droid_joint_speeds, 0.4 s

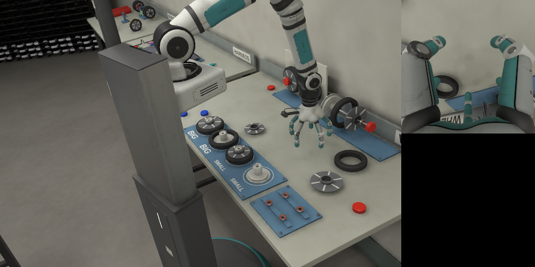R joints 23 63 103 1 14 -23, 490 -183 90, 0 1 -100, 100 -3 0, 135, tips 0 -75 147, 71 -23 147, 44 61 147, -44 61 147, -72 -23 147. Torso joints 932. Base. Camera -529 -981 957, 46 72 -53, 77 -61 -17

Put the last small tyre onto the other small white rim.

[0.34, 0.21, -0.57, 0.00, 0.36, -0.34, 0.14, 0.000, 0.000, 0.000, 0.000, 0.000, 0.000, 0.000, 0.000, 0.000, 0.000, 0.000, 0.000, 0.000, 0.000, 0.000, 0.000, 0.000, 0.000, 0.000]
